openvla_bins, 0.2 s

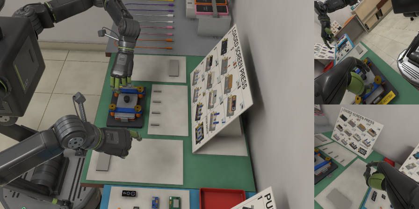R -114 122 958, -5 41 91, 99 -10 10, 0, tips 32 78 94, 29 110 121, 5 40 64, -10 37 59, -22 37 54. L -145 -73 1241, -1 69 72, 24 -70 67, 36, tips 15 -21 124, 24 -72 125, 6 -72 126, -10 -40 66, -21 -39 60. Base. Camera 934, 1 -69 -73

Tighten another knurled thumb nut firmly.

128 128 128 128 128 128 0 128 128 128 128 128 128 128 128 128 128 128 128 128 128 128 134 134 123 128 96 93 96 128 128 128 128 128 128 128 128 128 128 128 128 128 128 128 128 128 128
